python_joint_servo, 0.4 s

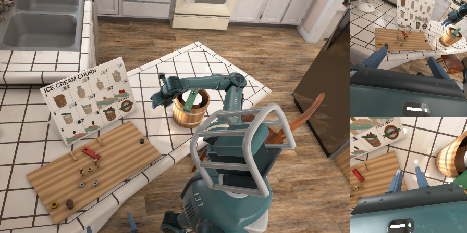R joints 70 96 -59 129 -104 92 75, 357 -442 207, 29 -26 -92, -67 -74 1, 35. L joints 20 44 13 141 -87 83 1, 357 166 298, 44 -77 -45, -84 -53 9, 110. Torso joints 391. Base. Camera 227 438 1150, 3 -66 -75, -97 -21 15
right.servo_j([1.222, 1.668, -1.038, 2.255, -1.817, 1.599, 1.306])
right.gripper.move(0.035)
left.servo_j([0.351, 0.763, 0.226, 2.464, -1.525, 1.457, 0.021])
left.gripper.move(0.110)
torso.move(0.391)
base.move(0.000, 0.000, 0.000)

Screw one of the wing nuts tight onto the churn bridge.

right.servo_j([1.203, 1.478, -1.028, 2.191, -1.798, 1.597, 1.111])
left.servo_j([0.351, 0.762, 0.225, 2.463, -1.526, 1.457, 0.020])
